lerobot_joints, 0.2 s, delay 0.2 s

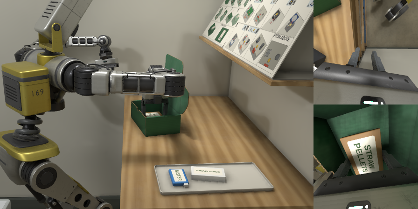R joints 88 47 -94 107 -92 86 -3, 430 -187 819, 0 0 -100, 89 -46 0, 89. L joints 100 47 -93 100 -73 84 -94, 447 162 909, -3 -22 -98, -55 82 -16, 35. Torso joints 304. Base. Camera -614 -1185 1356, 69 65 -31, 69 -72 3
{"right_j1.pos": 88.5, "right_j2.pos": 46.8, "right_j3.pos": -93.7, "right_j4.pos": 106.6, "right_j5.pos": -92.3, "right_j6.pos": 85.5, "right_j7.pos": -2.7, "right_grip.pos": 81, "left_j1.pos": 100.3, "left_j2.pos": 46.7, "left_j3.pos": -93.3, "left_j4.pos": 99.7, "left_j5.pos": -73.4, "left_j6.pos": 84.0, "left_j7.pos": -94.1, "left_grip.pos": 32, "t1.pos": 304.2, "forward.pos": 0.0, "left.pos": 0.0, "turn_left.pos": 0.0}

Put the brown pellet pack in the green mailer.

{"right_j1.pos": 86.8, "right_j2.pos": 46.6, "right_j3.pos": -94.5, "right_j4.pos": 106.1, "right_j5.pos": -93.9, "right_j6.pos": 84.0, "right_j7.pos": -2.9, "right_grip.pos": 92, "left_j1.pos": 100.2, "left_j2.pos": 46.7, "left_j3.pos": -93.3, "left_j4.pos": 99.7, "left_j5.pos": -73.3, "left_j6.pos": 84.0, "left_j7.pos": -94.1, "left_grip.pos": 32, "t1.pos": 304.2, "forward.pos": 0.0, "left.pos": 0.0, "turn_left.pos": 0.0}
